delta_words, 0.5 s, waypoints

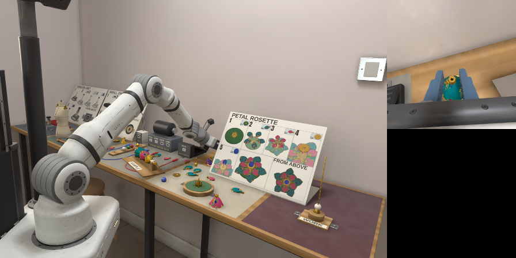R 149 420 1357, 65 55 53, 62 0 -78, 26. Base. Camera 475, 1 23 97, 100 -5 0

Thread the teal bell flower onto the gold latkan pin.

R down 5 tipaway 0 close 18 B500500500
